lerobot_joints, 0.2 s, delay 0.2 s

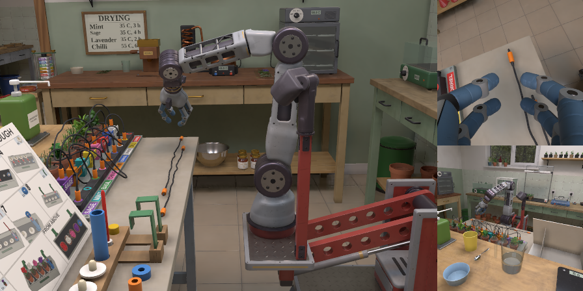R joints 5 -11 116 -36 73 -156, 636 -171 914, 3 -57 -82, -94 25 -21, 26, tips 19 -21 146, 18 21 146, -18 21 147, -18 -21 147. Torso joints 77. Base. Camera 437 1382 1295, 3 -95 -30, -100 -2 -2
{"j1.pos": 5.0, "j2.pos": -11.4, "j3.pos": 116.5, "j4.pos": -36.0, "j5.pos": 72.9, "j6.pos": -156.1, "grip.pos": 20, "thumb_x.pos": 18.6, "thumb_y.pos": -20.8, "thumb_z.pos": 146.4, "index_x.pos": 18.4, "index_y.pos": 20.8, "index_z.pos": 146.2, "middle_x.pos": -18.4, "middle_y.pos": 21.0, "middle_z.pos": 146.8, "ring_x.pos": -18.4, "ring_y.pos": -20.7, "ring_z.pos": 146.8, "t1.pos": 77.2, "forward.pos": 0.0, "left.pos": 0.0, "turn_left.pos": 0.0}

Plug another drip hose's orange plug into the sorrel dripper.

{"j1.pos": 8.4, "j2.pos": -7.2, "j3.pos": 126.9, "j4.pos": -55.0, "j5.pos": 65.2, "j6.pos": -159.3, "grip.pos": 20, "thumb_x.pos": 18.8, "thumb_y.pos": -21.0, "thumb_z.pos": 146.4, "index_x.pos": 18.4, "index_y.pos": 20.7, "index_z.pos": 146.2, "middle_x.pos": -18.4, "middle_y.pos": 21.0, "middle_z.pos": 146.9, "ring_x.pos": -18.4, "ring_y.pos": -21.5, "ring_z.pos": 146.7, "t1.pos": 77.1, "forward.pos": -0.1, "left.pos": 0.2, "turn_left.pos": 0.0}
